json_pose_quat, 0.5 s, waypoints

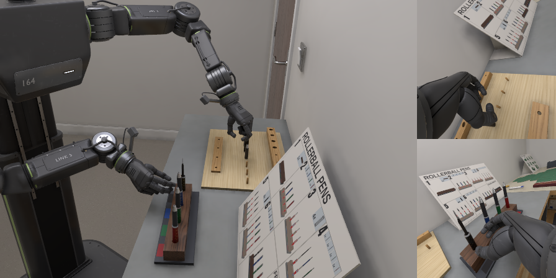R 447 96 72, 50 69 -53, 81 -59 0, 26, tips 13 20 105, 20 58 106, 5 58 105, -8 34 56, -18 33 50. L 504 366 111, 1 0 -100, -100 9 -1, 11, tips 15 -23 90, 14 -56 92, 6 -37 62, -8 -34 56, -18 -33 50. Base. Camera 977 -480 616, -51 73 -46, 81 58 2
{"right": {"position": [0.447, 0.096, 0.072], "rotation": [0.221, -0.779, -0.396, -0.432], "gripper": 0.026, "thumb": [0.013, 0.020, 0.105], "index": [0.020, 0.058, 0.106], "middle": [0.005, 0.058, 0.105], "ring": [-0.008, 0.034, 0.056], "little": [-0.018, 0.033, 0.050]}, "left": {"position": [0.504, 0.366, 0.111], "rotation": [0.004, -0.674, 0.739, 0.000], "gripper": 0.011, "thumb": [0.015, -0.023, 0.090], "index": [0.014, -0.056, 0.092], "middle": [0.006, -0.037, 0.062], "ring": [-0.008, -0.034, 0.056], "little": [-0.018, -0.033, 0.050]}, "base": [0.000, 0.000, 0.000]}

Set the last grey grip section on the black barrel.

{"right": {"position": [0.448, 0.096, 0.072], "ring": [-0.008, 0.034, 0.055]}, "left": {"position": [0.505, 0.430, 0.082], "rotation": [0.001, -0.652, 0.758, 0.000], "ring": [-0.008, -0.034, 0.055], "little": [-0.017, -0.033, 0.050]}}
